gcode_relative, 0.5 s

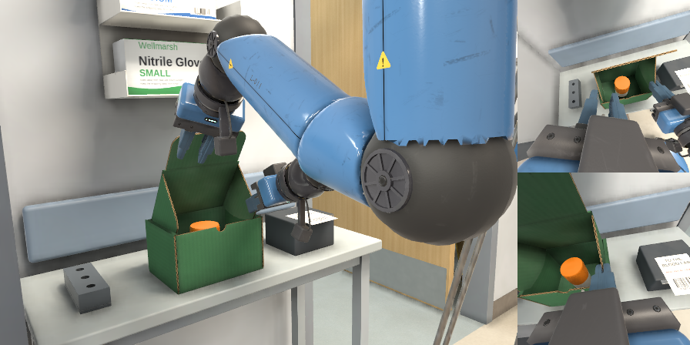R 522 -46 134, 89 -12 -44, -13 -99 1, 2. L 501 109 258, 74 -17 -65, -44 -85 -28, 24. Base. Camera -74 509 333, 71 -68 -16, -69 -72 -3

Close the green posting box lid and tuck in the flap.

T1 G91 G1 X0.0 Y0.0 Z0.0 A0.0 B0.0 C0.0 S0.2
T2 G91 G1 X44.2 Y-38.2 Z67.4 A19.2 B9.1 C-21.3 S62.8
